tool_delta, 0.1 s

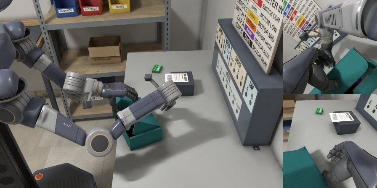R 28 749 874, -47 87 16, 53 14 84, 36, tips 15 22 125, 21 73 125, 4 73 125, -12 74 122, -27 76 109. L -84 670 795, 37 92 16, -91 39 -12, 50, tips 16 -12 125, 21 -78 125, 4 -77 126, -13 -78 121, -27 -80 109. Base. Camera 1614, -3 61 79, 100 4 0

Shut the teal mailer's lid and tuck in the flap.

R500500500500500500505t501495500r500500500l500500500 L500500512491502500486t499495500i500500500m500500500l500500500 B500500500
